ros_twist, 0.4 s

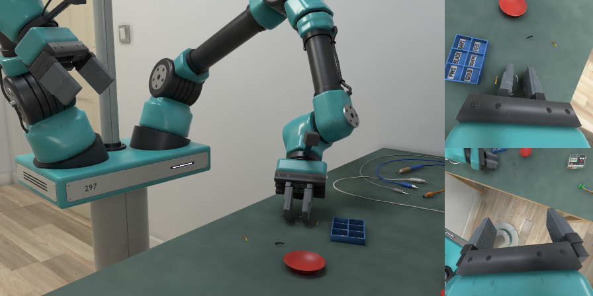R 435 -296 254, 55 41 -73, 55 -83 -5, 94. L 647 -9 22, 40 -70 -60, -87 -50 0, 21. Camera 1066 -611 311, -69 68 -23, 70 71 0

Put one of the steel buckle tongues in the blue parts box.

right_twist: {linear: {x: 0.000, y: 0.000, z: 0.000}, angular: {x: 0.00, y: 0.00, z: 0.00}}
right_gripper: {position: 0.094}
left_twist: {linear: {x: 0.000, y: -0.001, z: 0.001}, angular: {x: 0.00, y: 0.00, z: 0.00}}
left_gripper: {position: 0.000}
